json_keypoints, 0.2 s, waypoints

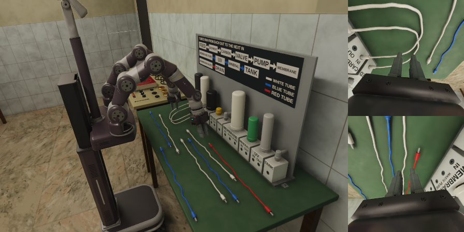R 482 -312 102, 10 -27 -96, 96 26 2, 22. L 466 113 98, 8 28 -96, -98 21 -2, 22. Base. Camera 18 -1239 759, 27 85 -46, 93 -35 -9
{"right": {"points": [469.9, -279.0, 216.5, 461.4, -317.1, 101.1, 501.7, -306.1, 102.1]}, "left": {"points": [456.0, 79.4, 212.4, 445.6, 117.8, 97.3, 486.4, 108.9, 98.3]}, "base": [0.0, 0.0, 0.000]}

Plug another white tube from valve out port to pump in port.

{"right": {"points": [467.6, -313.4, 210.2, 450.2, -350.7, 95.6, 491.7, -346.1, 95.4]}, "left": {"points": [450.5, 74.3, 204.8, 432.2, 110.4, 90.0, 473.8, 107.9, 90.1]}, "base": [0.0, -0.1, 0.000]}
